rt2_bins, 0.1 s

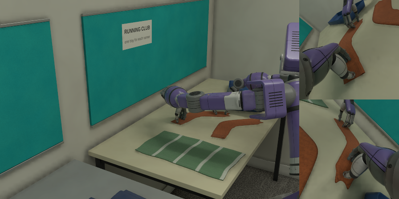R 637 85 16, 0 1 -100, 43 90 0, 43, tips 15 17 124, 21 75 125, 4 76 125, -12 77 122. L 617 368 16, 0 0 -100, -54 84 -1, 43, tips 14 -17 124, 21 -76 125, 4 -76 125, -12 -77 122. Base. Camera -1129 1070 823, 90 -26 -34, -28 -96 -2

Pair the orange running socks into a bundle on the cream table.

0 128 128 128 128 128 128 139 128 128 128 128 128 128 128 128 128 128 128 128 128 128 128 128 128 128 139 128 128 128 128 128 128 128 128 128 128 128 128 128 128 128
